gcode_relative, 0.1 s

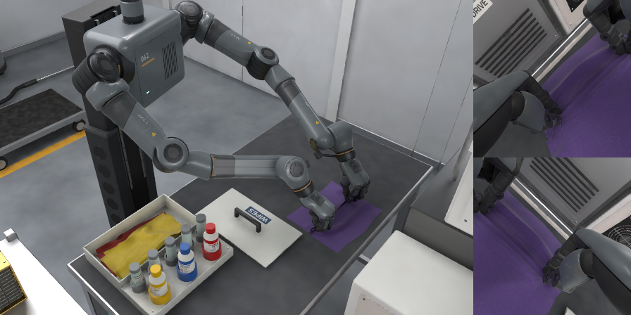R 708 -35 18, 2 0 -100, 100 -9 2, 0, tips 17 36 124, 23 47 124, 6 46 124, -13 40 64. L 751 126 17, 1 -1 -100, -90 44 -1, 0, tips 17 -36 124, 24 -49 124, 6 -46 124, -13 -41 64. Base. Camera 931 -976 1039, -38 68 -63, 88 48 0

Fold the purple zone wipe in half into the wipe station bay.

T1 M100 (ring) 0.0 0.0 -1.0
T2 M100 (ring) 0.0 0.0 -1.2
